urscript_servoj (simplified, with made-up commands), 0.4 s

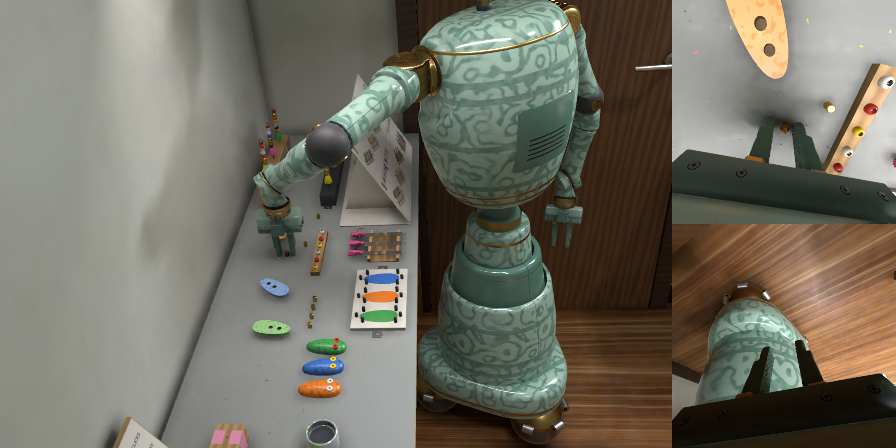R joints 6 36 -79 45 -81 26 -156, 52 -325 470, -23 30 -93, -80 -60 1, 30. L joints 98 116 -129 107 94 -64 -25, 171 577 815, -1 0 -100, -62 -79 1, 25. Torso joints 340. Base. Camera -1175 1123 1866, 73 -38 -56, -53 -84 -11
right: servoj([0.1132, 0.6256, -1.3772, 0.7852, -1.4169, 0.4609, -2.7152])
right: rq_move(185)
left: servoj([1.7091, 2.0234, -2.2566, 1.8687, 1.6343, -1.1126, -0.4352])
left: rq_move(197)
set_torso([0.340])
set_base([0.000, 0.000, 0.0000])

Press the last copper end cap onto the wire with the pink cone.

right: servoj([0.1130, 0.6250, -1.3764, 0.7846, -1.4161, 0.4614, -2.7167])
left: servoj([1.7101, 2.0208, -2.2631, 1.8655, 1.6311, -1.1053, -0.4365])
set_base([0.000, 0.000, -0.0002])
